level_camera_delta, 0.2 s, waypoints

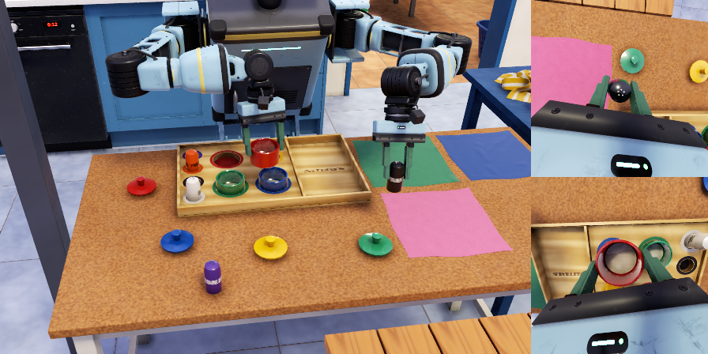R -1 696 1143, 8 96 -25, -94 -1 -33, 75. L 303 681 1005, -1 89 -45, -100 0 3, 35. Base. Camera 838, 0 57 82, 100 0 0

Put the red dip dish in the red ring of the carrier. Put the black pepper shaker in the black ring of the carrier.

R499499501500500500494 L499499501500500500494 B464471500
